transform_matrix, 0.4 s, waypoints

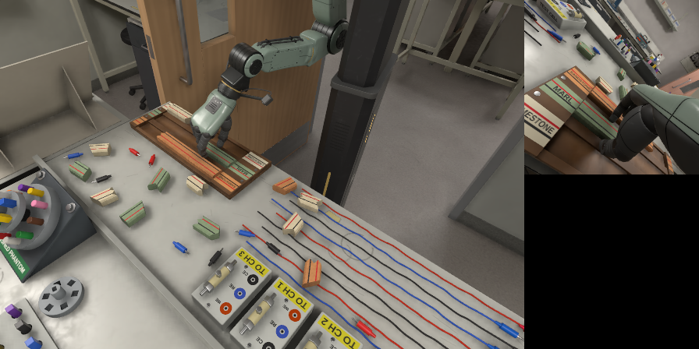R 193 313 35, 17 -3 -99, 22 98 0, 25, tips 19 25 149, 20 85 150, 9 54 76, -14 52 68. Base. Camera -246 852 637, 31 -62 -72, -88 -48 3
matrix: -0.962 0.216 0.168 0.193 0.213 0.976 -0.033 0.313 -0.171 0.004 -0.985 0.035; gripper: 0.025; thumb: 0.019 0.025 0.149; index: 0.020 0.085 0.150; middle: 0.009 0.054 0.076; ring: -0.014 0.052 0.068
base: 0.000 0.000 0.000

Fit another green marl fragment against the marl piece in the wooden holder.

matrix: -0.966 0.194 0.168 0.194 0.192 0.981 -0.030 0.316 -0.171 0.003 -0.985 0.051; gripper: 0.027; thumb: 0.020 0.024 0.149; index: 0.019 0.088 0.150; middle: 0.008 0.053 0.084; ring: -0.014 0.050 0.075
